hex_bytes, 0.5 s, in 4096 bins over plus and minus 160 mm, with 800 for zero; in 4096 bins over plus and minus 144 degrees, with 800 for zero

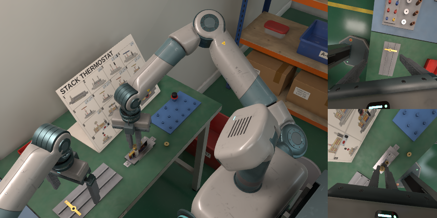R -117 954 678, 0 100 0, 99 0 -15, 18. L -271 855 438, 0 100 0, -94 0 35, 128. Base. Camera 1026, -1 74 67, 100 1 0

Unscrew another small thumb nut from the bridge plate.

7FB7FA7F780180047DECA800800800800800800000800800800
